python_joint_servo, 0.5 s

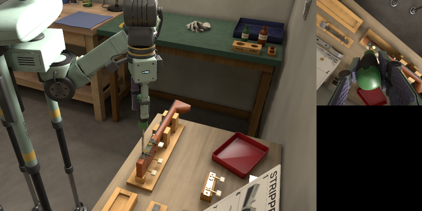R joints -12 122 65 86 57 111 73, 563 -300 274, 1 -4 -100, -32 95 -4, 33. Torso joints 617. Base. Camera 626 -892 689, -3 82 -57, 100 5 3
arm.servo_j([-0.217, 2.134, 1.134, 1.508, 0.994, 1.930, 1.273])
arm.gripper.move(0.033)
torso.move(0.617)
base.move(0.000, 0.000, 0.000)

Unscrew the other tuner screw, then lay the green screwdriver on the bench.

arm.servo_j([-0.224, 2.143, 1.148, 1.504, 0.981, 1.921, 0.108])
arm.gripper.move(0.023)
